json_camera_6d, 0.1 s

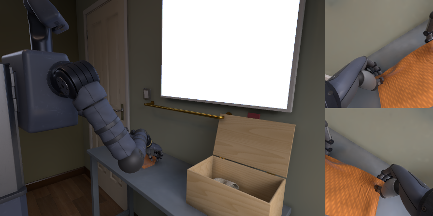R -58 310 1122, -5 95 30, 74 -17 65, 5, tips 15 40 123, 21 59 125, 4 60 125, -12 60 121, -28 62 109. L -191 286 1263, 13 99 10, -73 16 -66, 6, tips 16 -39 123, 21 -59 125, 4 -61 125, -13 -60 121, -27 -61 109. Camera 506, 1 -99 -15
{"right": {"position": [-0.058, 0.310, 1.122], "rotation": [-0.672, -0.256, 0.695, 0.739, -0.168, 0.653], "gripper": 0.005, "thumb": [0.015, 0.040, 0.123], "index": [0.021, 0.059, 0.125], "middle": [0.004, 0.060, 0.125], "ring": [-0.012, 0.060, 0.121], "little": [-0.028, 0.062, 0.109]}, "left": {"position": [-0.191, 0.286, 1.263], "rotation": [0.667, -0.016, -0.745, -0.733, 0.164, -0.660], "gripper": 0.006, "thumb": [0.016, -0.039, 0.123], "index": [0.021, -0.059, 0.125], "middle": [0.004, -0.061, 0.125], "ring": [-0.013, -0.060, 0.121], "little": [-0.027, -0.061, 0.109]}}

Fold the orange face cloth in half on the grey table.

{"right": {"position": [-0.056, 0.309, 1.125], "rotation": [-0.672, -0.256, 0.694, 0.738, -0.168, 0.653], "gripper": 0.022, "thumb": [0.015, 0.027, 0.124], "index": [0.021, 0.065, 0.125], "middle": [0.004, 0.065, 0.125], "ring": [-0.012, 0.066, 0.121], "little": [-0.028, 0.067, 0.109]}, "left": {"position": [-0.188, 0.285, 1.265], "rotation": [0.667, -0.016, -0.745, -0.733, 0.165, -0.660], "gripper": 0.022, "thumb": [0.015, -0.027, 0.125], "index": [0.021, -0.066, 0.126], "middle": [0.004, -0.064, 0.126], "ring": [-0.013, -0.064, 0.121], "little": [-0.027, -0.067, 0.109]}}
